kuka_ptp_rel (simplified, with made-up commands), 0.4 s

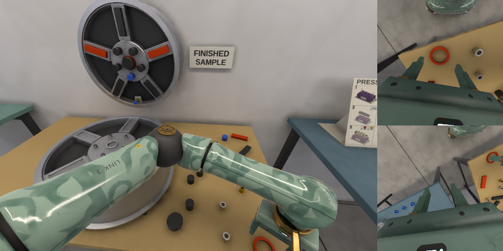R joints 115 84 -77 116 162 -147 94, 391 -421 282, 1 0 -100, 0 100 0, 50. L joints 94 -8 -97 86 113 -101 111, 403 -116 61, 0 1 -100, 26 97 1, 77. Torso joints 236. Base. Head 21 34. Camera 193 32 528, 77 30 -56, 37 -93 0

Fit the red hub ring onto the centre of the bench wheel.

L: PTP_REL {A1 -0.35, A2 -0.51, A3 -0.23, A4 -0.41, A5 -0.41, A6 0.19, A7 -0.10}
